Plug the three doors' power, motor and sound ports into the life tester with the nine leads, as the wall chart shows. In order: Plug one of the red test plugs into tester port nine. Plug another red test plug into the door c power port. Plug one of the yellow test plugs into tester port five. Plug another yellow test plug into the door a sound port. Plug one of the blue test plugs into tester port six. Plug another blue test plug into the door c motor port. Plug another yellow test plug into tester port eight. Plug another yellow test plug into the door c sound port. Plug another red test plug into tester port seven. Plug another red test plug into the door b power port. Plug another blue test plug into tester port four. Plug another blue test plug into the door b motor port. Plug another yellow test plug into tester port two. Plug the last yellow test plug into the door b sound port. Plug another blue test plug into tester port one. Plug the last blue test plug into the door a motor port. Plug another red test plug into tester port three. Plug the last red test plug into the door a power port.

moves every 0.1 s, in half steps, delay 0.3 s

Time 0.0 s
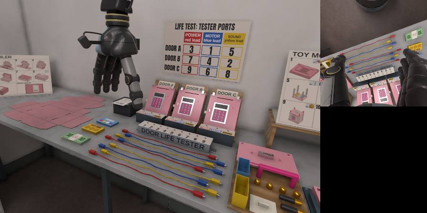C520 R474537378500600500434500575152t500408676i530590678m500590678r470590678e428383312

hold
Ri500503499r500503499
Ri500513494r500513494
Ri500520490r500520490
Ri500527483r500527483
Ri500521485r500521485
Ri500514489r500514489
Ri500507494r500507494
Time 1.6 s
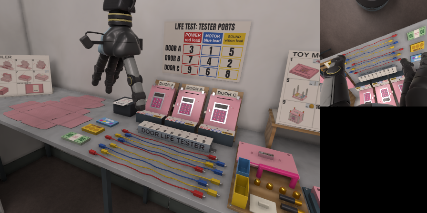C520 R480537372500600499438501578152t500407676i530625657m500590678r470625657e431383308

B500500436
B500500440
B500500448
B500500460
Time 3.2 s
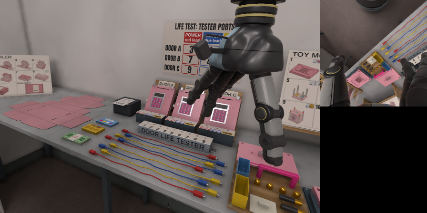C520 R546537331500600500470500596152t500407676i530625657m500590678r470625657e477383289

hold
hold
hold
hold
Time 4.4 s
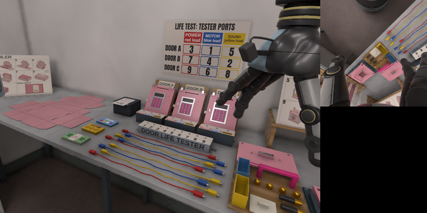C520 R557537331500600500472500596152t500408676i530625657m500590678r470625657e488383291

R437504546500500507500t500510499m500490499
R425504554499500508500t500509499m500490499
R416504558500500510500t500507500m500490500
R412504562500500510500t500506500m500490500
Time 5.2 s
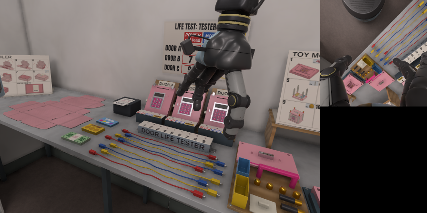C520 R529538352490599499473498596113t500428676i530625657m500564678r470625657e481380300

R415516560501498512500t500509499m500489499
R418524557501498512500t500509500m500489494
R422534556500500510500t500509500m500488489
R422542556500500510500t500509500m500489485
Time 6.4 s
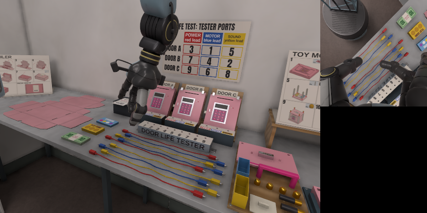C520 R478559388470595497473494596039t500461663i530625657m500524660r470625657e485395329

R490506507t500506501
Rt500506501
Rt500506500
Rt500505500
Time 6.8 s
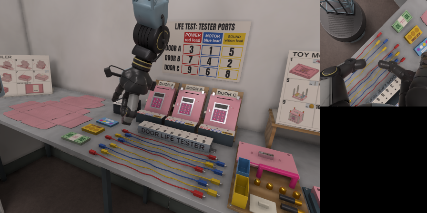C520 R473563392469595497473494596027t500470658i530625657m500521660r470625657e485398333

Rt500501499i500499501m500497499r500499501
Rt500503498i500495505m500493497r500495505
R499504498501502502500t500499500i500501500m500499500r500501500
R493508498501506504500t500501500i500501499m500503501r500501499
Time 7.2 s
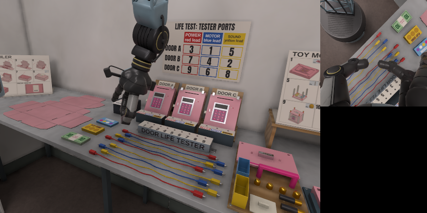C520 R473563392469595498473493596021t500476658i530624657m500520660r470624657e485398333

R486516498499514508500t500501501
R479524499498524511500i500502498r500502498
R474530495501530514500
R472534493502534516500
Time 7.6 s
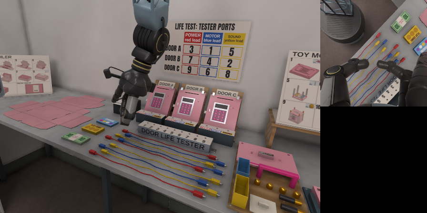C520 R472565392466594499478493597020t500476658i530622659m500520660r470622659e488400332

R471536495502534516500
R468536494503534518500
R470536493506534518500
R471536492508536517500
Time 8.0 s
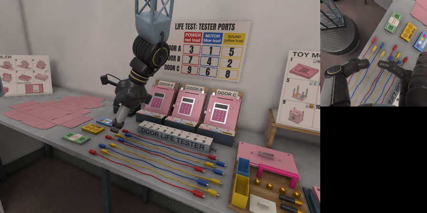C520 R465572391457590509503492600020t500477658i530623659m500521660r470623659e497407330

R470536493508536517500
R467536493509534516500
R470536493509534516500
R470532493510532513500
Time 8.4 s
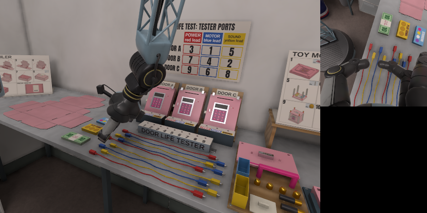C520 R458580390450583524529490595020t500477658i530623659m500521660r470623659e512420321

R472530493511530512500
R474528495511528512500
R475528494510526510500
R479522496509520508500
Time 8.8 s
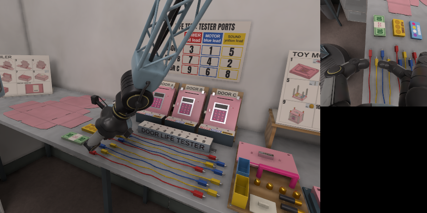C520 R452587390450577541551488585020t500477658i530623659m500521660r470623659e528440305

R485516496506516505500
R493510498505510504500
hold
R498500501
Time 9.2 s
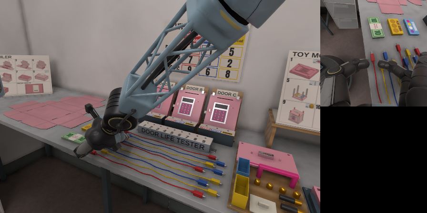C520 R447591389453571552564487575020t500477658i530623659m500521660r470623659e536462290

hold
hold
hold
R495510506499500498500
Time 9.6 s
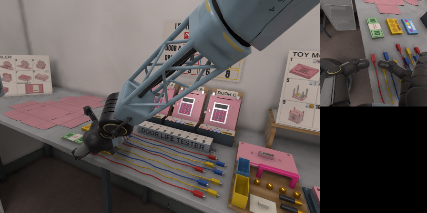C520 R447592389453570554566487574020t500477658i530623659m500521660r470623659e537465287

R490520513
R486528518
R488530517500500497500e502544516
R493524510e500538510
R498516504e502516503
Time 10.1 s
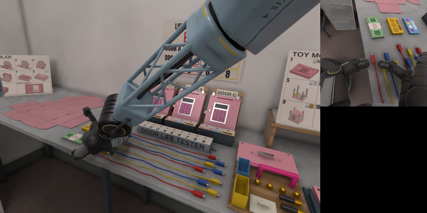C520 R445595391454571554566487574020t500477658i530623659m500521660r470623659e537469291

hold
Rr500503497
R503506500t500499501r500503497
Rr500503496
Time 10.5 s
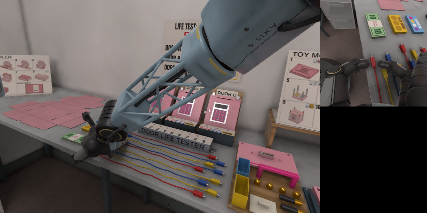C520 R444599393454571554566486574019t500478657i530623659m500521660r470623658e537474293

Rt500500501i500502498m500499500r500502498
R502504499501500502500t500504501m500495500r500501499
R503504498
R503504498501500502500m500495500
Rt500503501m500495500
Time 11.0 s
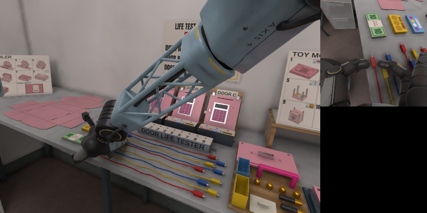C520 R444599393455571554566486574019t500478657i530623659m500520660r470623658e538474292

Rt500503501m500495500
Rt500499500m500499499
R501504502t500505497i500500499m500490494r500499500
R501502502t500511494i500497503m500481489r500496503
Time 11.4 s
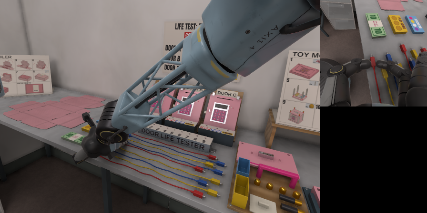C520 R444599392454570554565486574009t500482657i530622659m500515660r470623658e538474291

R499488498t500515492i500494505m500476485r500492506
R496474495i500493505r500491507
R496466495t500515491i500492506m500477486r500493505
R498468497t500512493i500492506m500481489r500497502
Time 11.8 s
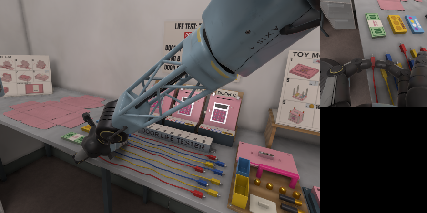C520 R444599393454571554566485574005t500483657i530619662m500512658r470620661e538474291

R498480497t500509495i500492505m500486493r500498501
Rt500507496i500495503m500489494
hold
Ri500496502r500505497
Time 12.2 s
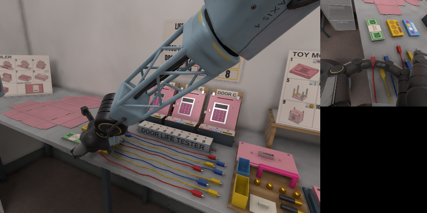C520 R444592392454570554566486574005t500483658i530610669m500512659r470606672e537467291

R498498501
R490492510499496498500
R482484519496490495500i500496502
R472478529493486490500
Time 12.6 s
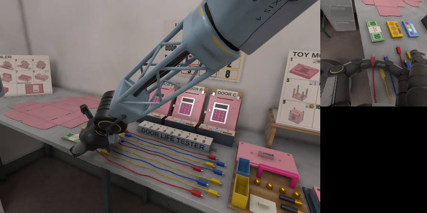C520 R443592392454570554566486574005t500483658i530604672m500512659r470603673e537467291

R465472534490482487500
R463468533490480487500t500508496i500497501m500488494
R465472534492482489500
R470474533492482489500t500507496i500497501m500489494
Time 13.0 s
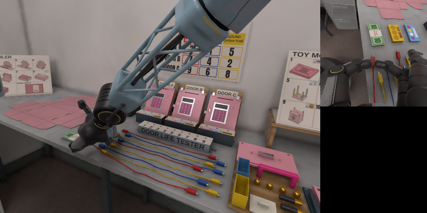C520 R439588396453574548559486579005t500483658i530600674m500512659r470607671e530452309

R474476532490482487500i500497501
R473480531492480486500t500508495m500487493
R476486531495480486500t500507496m500489494
R479488531495480486500
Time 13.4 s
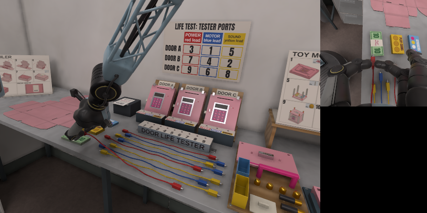C520 R432583403454581537546487588005t500483658i530596676m500512659r470607671e512431332

R480490530494480485500
R480494530492480483500t500509495m500487492
R485496529494478482500t500511494m500484491e388456560
R489496531495476481500t500512493m500481489e396468551
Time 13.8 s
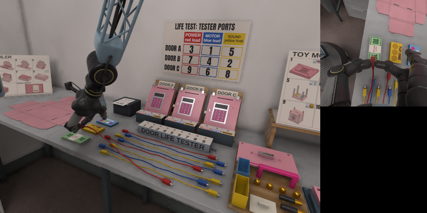C520 R428580410457587526532487594005t500483658i530594676m500512659r470607671e490417349

R493496530496474478500t500514492m500479487e394470545
R496494531497472477500t500515490m500477484e387472543
R501494532498470474500e389476539
R509496528498470474500t500516490m500476484e394480533
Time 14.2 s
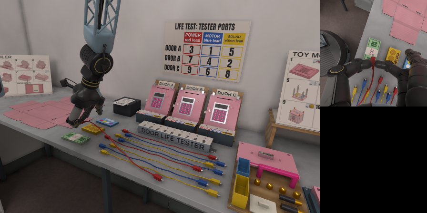C520 R425579416465592516514488598005t500484658i530594676m500512659r470607671e468409360

R515498526501470474500e402486527
R523498523503468475500
R529496518503468475500
R538496517505470474500
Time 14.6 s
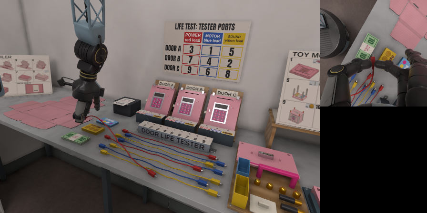C520 R426578421477597509493489599005t500484658i530594676m500512659r470607671e453406365

R544498515508470474500
R550500510509468476500
R558500504510468477500
R566500500510470477500
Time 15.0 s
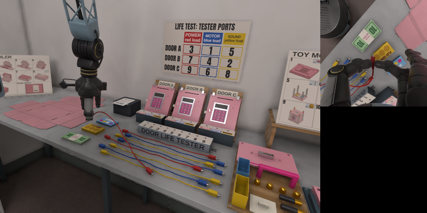C520 R433578426495599509465490593005t500484658i530594676m500512659r470607671e435404369

R571498501513470478500
R579498498514470479500
R586500495515468481500
R592500493515468481500
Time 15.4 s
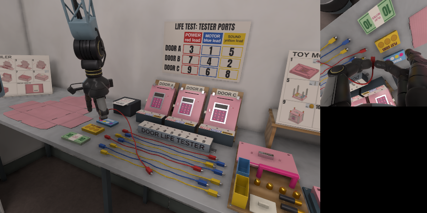C520 R446577428508598517443491582005t500484658i530594676m500512659r470607671e430403369

R597500489517470482500
R603498487518472484500
R608498483519472485500
R608498483520472487500
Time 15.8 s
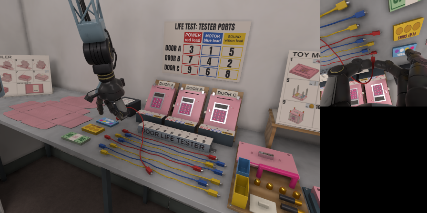C520 R465577427515594530424492565005t500484658i530594676m500512659r470607671e435403369

R608500483519472488500
R610500482517474490500
R610500479518476491500
R610498479520476493500
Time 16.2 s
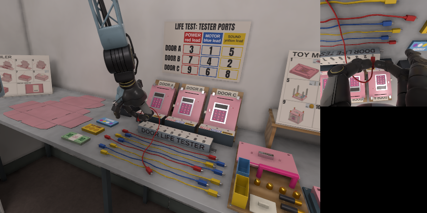C520 R488577425516587546411493546005t500484658i530594676m500512659r470607671e449406367

R610498479519478495500
R610500479518478497500
R610498479518478497500
R611498478518478497500
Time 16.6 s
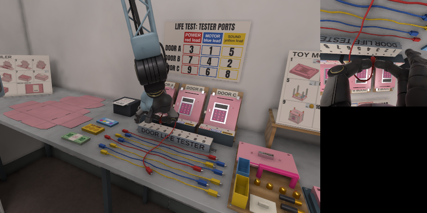C520 R511576421512580559404494528005t500484658i530594676m500512659r470607671e470412361

R610500477516480498500
R601506478514482499500
R587514482513486498500t500515491m500477486
R562520488509490498500t500513492i500499500m500480488
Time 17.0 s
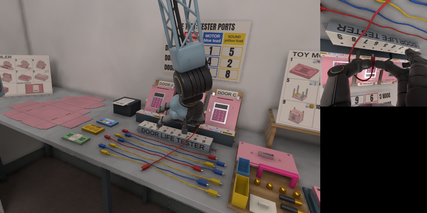C520 R534576416503572569401494511005t500484658i530594676m500512659r470607671e490420351

R532522493506494498500t500511494i500498501m500483491
R513516498t500508496m500488494r500499500
R503508500
Ri500501500r500501499
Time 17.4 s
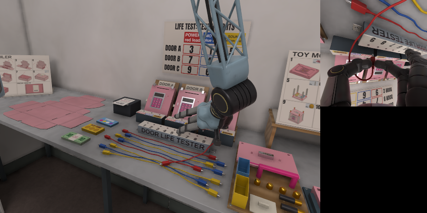C520 R550579413496567574400494500005t500484658i530594676m500512660r470607671e501430347

hold
hold
R502508496502500499500
R504518495
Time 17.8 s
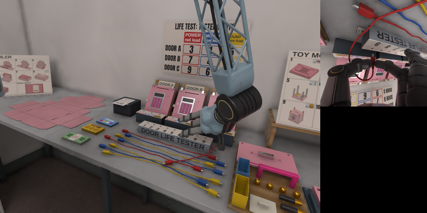C520 R551581413497566575400495500005t500484658i530594677m500512660r470602674e502431347

R504524495502502499500
R502522496502502499500
R500518497
R502512499
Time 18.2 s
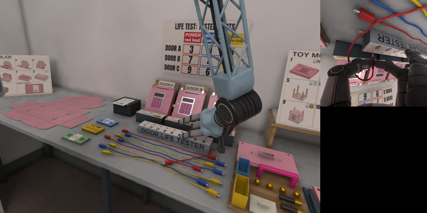C520 R552584412497565576400496501005t500484658i530594677m500512660r470602674e503434347

R502508499t500510495i500501499m500485492
Rt500511493m500483490
Rt500513492m500480488
Rt500514492m500478487
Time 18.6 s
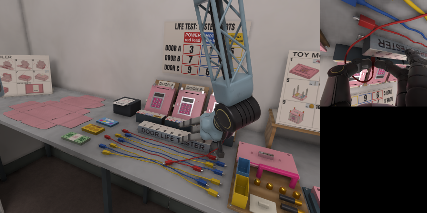C520 R551586412498565576400496501005t500484658i530594677m500512660r470602674e504436347

R501506502500498500500t500516490m500475484
R501510502500486500500
R504514502500474500500e512534506
R504514502500468500500
R504516502498472501500
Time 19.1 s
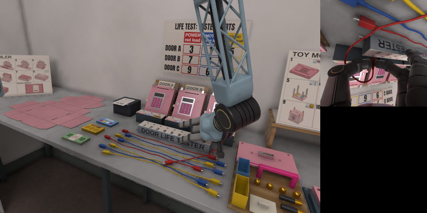C520 R551587412497565576400496499005t500484658i530595676m500512660r470602674e505437347

R501516502498494501500
R497516502500518500500
R495516504500530500500
R495518504500532500500
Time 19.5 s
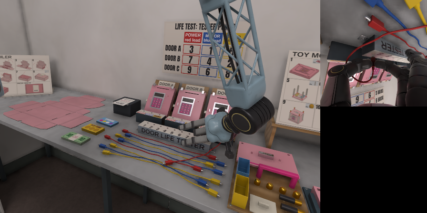C520 R552587412482565574402496480005t500484658i530595676m500512660r470602674e507442348

R497518502498520501500
hold
R498508501
R498502501
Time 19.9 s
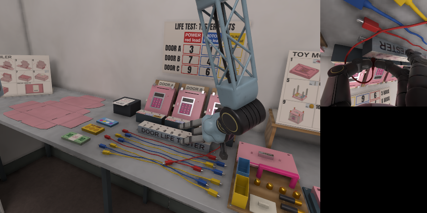C520 R552588412495564576400496498005t500484658i530595676m500512660r470602674e506438347

hold
hold
R500498500
R500496500
